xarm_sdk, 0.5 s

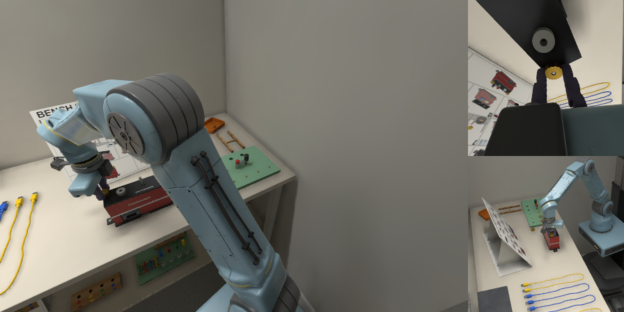R 534 170 116, 0 0 -100, -84 55 0, 23. Base. Camera 5 130 549, 59 -50 -64, -64 -76 0
arm.set_servo_cartesian([534.0, 170.1, 115.9, -179.8, 0.0, -123.1])
arm.set_gripper_position(273)
base.move(0.0, 0.0, 0.0)

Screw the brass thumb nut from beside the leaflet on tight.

arm.set_servo_cartesian([530.6, 166.5, 115.4, -180.0, 0.4, -144.6])
arm.set_gripper_position(449)
base.move(0.0, 0.1, 0.0)
